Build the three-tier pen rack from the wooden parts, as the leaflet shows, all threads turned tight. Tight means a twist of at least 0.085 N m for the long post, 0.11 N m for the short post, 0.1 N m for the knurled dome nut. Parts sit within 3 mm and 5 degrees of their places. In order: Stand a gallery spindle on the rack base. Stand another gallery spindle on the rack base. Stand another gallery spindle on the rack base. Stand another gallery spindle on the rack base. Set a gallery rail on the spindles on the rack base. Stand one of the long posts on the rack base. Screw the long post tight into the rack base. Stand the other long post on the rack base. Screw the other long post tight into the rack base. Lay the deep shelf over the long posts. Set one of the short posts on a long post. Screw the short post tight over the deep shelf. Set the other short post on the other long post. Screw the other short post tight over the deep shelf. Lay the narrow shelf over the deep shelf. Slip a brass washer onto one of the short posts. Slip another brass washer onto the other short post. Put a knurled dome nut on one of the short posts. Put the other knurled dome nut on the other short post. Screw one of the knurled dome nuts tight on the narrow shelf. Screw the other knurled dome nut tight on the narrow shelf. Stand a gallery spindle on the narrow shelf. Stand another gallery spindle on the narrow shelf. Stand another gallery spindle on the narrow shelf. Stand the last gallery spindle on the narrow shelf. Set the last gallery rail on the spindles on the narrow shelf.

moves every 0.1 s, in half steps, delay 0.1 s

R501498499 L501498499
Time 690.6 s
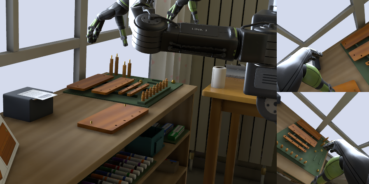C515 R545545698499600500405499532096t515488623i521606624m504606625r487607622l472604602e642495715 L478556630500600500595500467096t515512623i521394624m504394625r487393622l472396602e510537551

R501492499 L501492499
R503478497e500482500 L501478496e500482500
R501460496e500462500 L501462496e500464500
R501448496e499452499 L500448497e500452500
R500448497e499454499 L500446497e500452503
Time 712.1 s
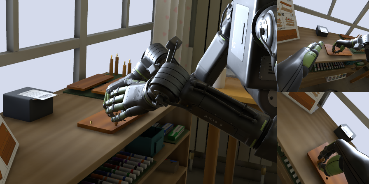C515 R489605576494600495401493492004t515537624i524557625m506554625r490543556l478542551e555596636 L514576513535557574592493462030t556396575i526356596m505346602r483356597l461379588e587573445

hold
R501502501
R501506501
R501506501
R501504501t502506498i499495498m500499499
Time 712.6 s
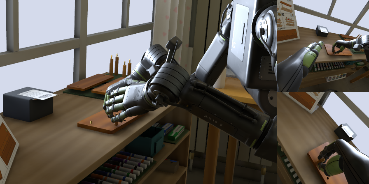C515 R489606576494600495401493492004t515537624i524557625m506554625r490543556l478542551e556596636 L514576513535557574592493462030t556396575i526356596m505346602r483356597l461379588e587573445

Rt501502500i500498500m500499500
Rt500499500i500501500m500501500
Rt500497500i500503500m500503500
Rt500495500i500505500m500506500
Rt500491500i500509499m500512500r500498504l500498504
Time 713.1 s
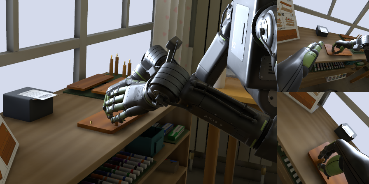C515 R489607576494600495401493492010t515534624i524560625m506557625r490543556l478542551e556596636 L514576513535557574592493462030t556396575i526356596m505346602r483356597l461379588e587573445

Rt500494501i500507500m500509501r500499503l500499503
Rr500498507l501498506
Rr500500504
R500494503r500500504l500500503
R500488503r500500502l500500502
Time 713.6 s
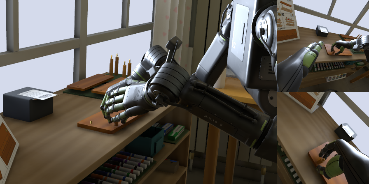C515 R489606576494600495401493492024t515527625i524567625m506566625r490541563l478540557e556596636 L514576513535557574592493462030t556396575i526356596m505346602r483356597l461379588e587573445

R501480501r500500502l500500502
R500472503t500499500i500501500m500501500
R496462516500498500500r500499501
R492454537500496500500r500499501
R488456567500492500500
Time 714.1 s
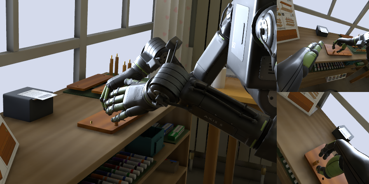C515 R488597581494600495401493490026t515527625i524567625m506567625r490540565l478539559e552594637 L514576513535557574592493462030t556396575i526356596m505346602r483356597l461379588e587573445

R485466589500490500500r500500501e501474574
R490474602501488501500
R498478605503488500500
R509482605501488499500
R518486604500488500500
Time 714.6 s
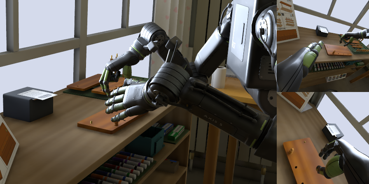C515 R487592605494600495402493480026t515527625i524567625m506567625r490541566l479539559e558587659 L513576513535557574592493462030t556396575i526356596m505346602r483356597l461379588e587573445

R526494604501488501500
R535498602503488500500
R542502597501488499500
R548506594500490500500e600460556
R552510590501490501500e605464541
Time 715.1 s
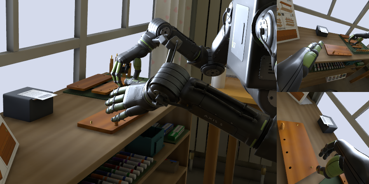C515 R496592632494600496405493469026t515527625i524567625m506567625r490541566l479539559e581576679 L514576513535557574592493462030t556396575i526356596m505346602r483356597l461379588e587574445

R557512587503488500500e605468524
R557514581503488500500e598480506
R556516574500490500500e588492491
R549514559501492499500
R536510544503494500500
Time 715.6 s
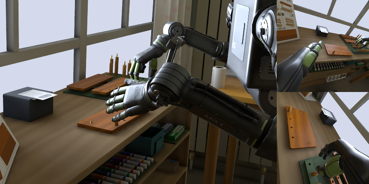C515 R512595653493600497409492460026t515527625i524567625m506567625r490541566l479539559e605572680 L514576513535557574592493462030t556396575i526356596m505346602r483356597l461379588e587574445

R519506524
hold
R500500500
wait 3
R499500499
R497500497
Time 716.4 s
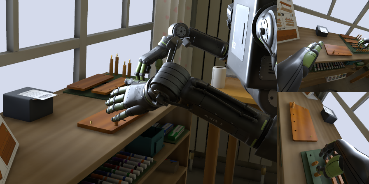C515 R514596655493600497409493459026t515527625i524567625m506567625r490541566l479539559e608572679 L514576513535557574592493462030t556396575i526356596m505346602r483356597l461379588e587573445

hold
hold
hold
R500522497500498500500
R500542497
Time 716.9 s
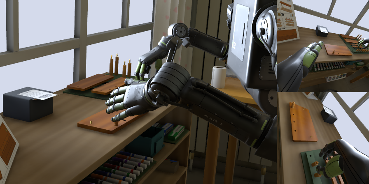C515 R513598655493600497409493458026t515527625i524567625m506567625r490541566l479539559e608572678 L514576513535557574592493462030t556396575i526356596m505346602r483356597l461379588e587573445

R500546500
R500536500
R499522499
hold
R499500501
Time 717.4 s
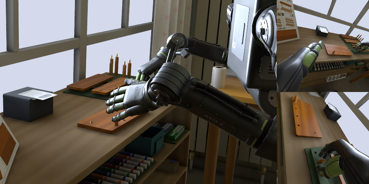C515 R513606655493600497409493458026t515527625i524567625m506567625r490541566l479539559e610575676 L514576513535557574592493462030t556396575i526356596m505346602r483356597l461379588e587573445

Rt500506500i499495500m500495500
hold
Rt500506500i500495500m500495500
Rt500506500i500495500m500494500
Rt500505500i500495500m500495500
Rt500506500i500495500m500494500
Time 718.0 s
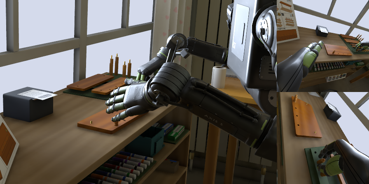C515 R513606655493600497409493458011t515534625i524561626m506560626r490541566l479539559e610575676 L514576513535557574592493462030t556396575i526356596m505346602r483356597l461379588e587573445

Rt500506500i500494500m500494500
Rt500501500i500499500m500497500
Rt501506498i499497499m500498499
Rt501511496i499496498m500497497r500500497l500500498
Rl501500497
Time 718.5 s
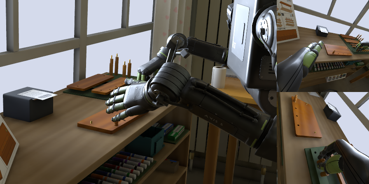C515 R513606655493600497409493458005t515537625i524558626m506556626r490541566l479539559e610575676 L514576513535557574592493462030t556396575i526356596m505346602r483356597l461379588e587573445

R500494500i499495498r500500497
R500488500t501509497r500500497l501501498
R499484499r500500497l500500498
R499478499m500496498l500500498
R494460494i499494498r500500497l500500498
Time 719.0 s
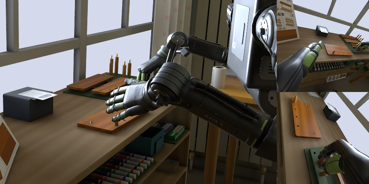C515 R513604655493600497409493458004t515538625i524558626m506556625r490540561l479540555e609574677 L514576513535557574592493462030t556396575i526356596m505346602r483356597l461379588e587573445

R487448487499502499500l500501498
R464456465499510499500r500501497l500501498
R444472440499518499500t501510497i498494498l500501498
R437482424499520499500e405506511
R438486420499520499500r499501499l500501499e400520494
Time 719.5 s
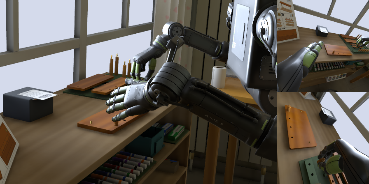C515 R503594643494600497405494468004t515538625i524558626m506556625r490541557l478541552e593572682 L514576513535557574592493462030t556396575i526356596m505346602r483356597l461379588e587573445

R444490414499522499500e397534474
R454492410499522501500e401544453
R464496406499520501500r500501499
R472500403497520500500
R484504400497520500500
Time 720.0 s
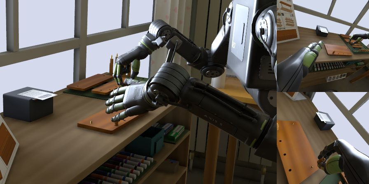C515 R491593619495600496401494487004t515538625i524558626m506556625r490542556l478542551e567583669 L514576513535557574592493462030t556396575i526356596m505346602r483356597l461379588e587573445

R495510400499520501500
R508516401499520501500
R518520405497520500500
R525524418497518500500
R525526435499514501500
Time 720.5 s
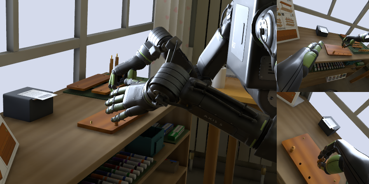C515 R493597595494600495400494504004t515538625i524558626m506556625r490543556l478542551e558594646 L514576513535557574592493462030t556396575i526356596m505346602r483356597l461379588e587573445

R517530463499508501500
R507532487
R503520500
R503506503500500500500
hold
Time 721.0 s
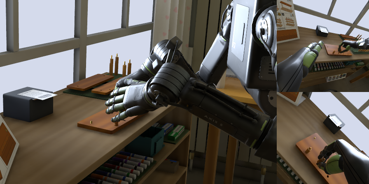C515 R495603588493600495401494509004t515538625i524558626m506556625r490543556l478542551e561596643 L514576513535557574592493462030t556396575i526356596m505346602r483356597l461379588e587573445

hold
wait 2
R501498504
hold
R501498504
hold
